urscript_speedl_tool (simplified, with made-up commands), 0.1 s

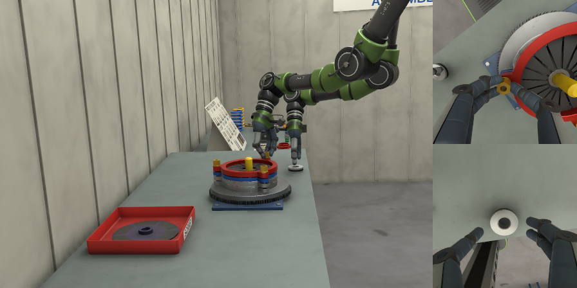R 280 466 1889, 0 100 0, 21 0 98, 72, tips 0 -45 145, 12 44 146, -12 44 146. L 149 393 1696, 5 100 5, -69 7 -72, 11, tips 0 15 144, 12 -13 145, -12 -14 146. Base. Camera 519, -1 20 98, 100 6 0

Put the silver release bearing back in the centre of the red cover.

right: speedl(in_tool([0.000, 0.000, 0.000, 0.00, 0.00, 0.00]), a=5)
right: rq_move(109)
right: set_thumb([0.000, 0.000, 0.000])
right: set_index([0.000, 0.000, 0.000])
right: set_middle([0.000, 0.000, 0.000])
left: speedl(in_tool([0.000, 0.000, 0.000, 0.00, 0.00, 0.00]), a=5)
left: rq_move(225)
left: set_thumb([0.000, 0.013, 0.003])
left: set_index([0.000, -0.014, 0.002])
left: set_middle([0.000, -0.015, 0.002])
set_base([0.000, 0.000, 0.00])
